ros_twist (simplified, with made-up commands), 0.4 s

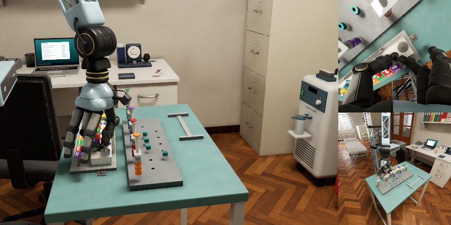R 447 -321 61, -4 -2 -100, -72 -69 4, 16, tips 0 -19 173, 30 95 176, 0 20 177, -30 95 176. Camera 395 -1228 466, 25 91 -34, 96 -27 -1

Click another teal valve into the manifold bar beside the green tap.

twist: {linear: {x: 0.026, y: 0.006, z: 0.093}, angular: {x: 0.02, y: 0.02, z: 0.20}}
gripper: {position: 0.016}
thumb: {thumb_x: 0.000, thumb_y: -0.004, thumb_z: 0.004}
index: {index_x: 0.000, index_y: 0.028, index_z: -0.015}
middle: {middle_x: 0.000, middle_y: 0.000, middle_z: 0.000}
ring: {ring_x: 0.000, ring_y: 0.028, ring_z: -0.015}
